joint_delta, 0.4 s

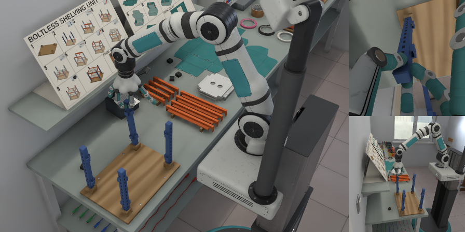R joints -7 24 104 0 52 -104, 581 62 277, -1 0 -100, -36 93 0, 12, tips 0 -13 145, 95 -31 143, 7 8 143, -10 14 146, -89 -29 145. Torso joints 824. Base. Camera -269 981 1417, 40 -59 -70, -82 -57 1

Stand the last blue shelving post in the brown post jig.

R504494519500487496488t498521487i504499497m484489487r522476476l500500500 B500500500
